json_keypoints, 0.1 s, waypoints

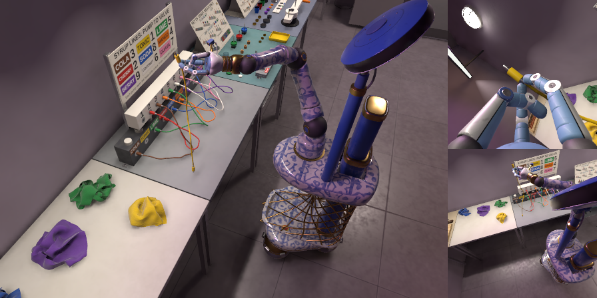R 559 326 1492, 79 58 20, 17 11 -98, 16, tips 0 28 100, 10 4 147, -9 4 147. Base. Camera 9 1226 2169, 27 -62 -74, -92 -39 -1
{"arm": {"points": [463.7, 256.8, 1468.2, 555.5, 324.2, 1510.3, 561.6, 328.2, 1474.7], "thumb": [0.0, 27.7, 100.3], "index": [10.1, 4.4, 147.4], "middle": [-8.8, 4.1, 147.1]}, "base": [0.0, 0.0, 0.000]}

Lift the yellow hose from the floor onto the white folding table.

{"arm": {"points": [461.9, 247.4, 1400.4, 550.2, 323.5, 1430.8, 553.0, 325.7, 1409.4], "thumb": [0.0, 27.8, 100.2], "index": [0.4, 3.2, 143.5], "middle": [1.8, 2.6, 142.3]}, "base": [-0.3, 0.0, 0.000]}
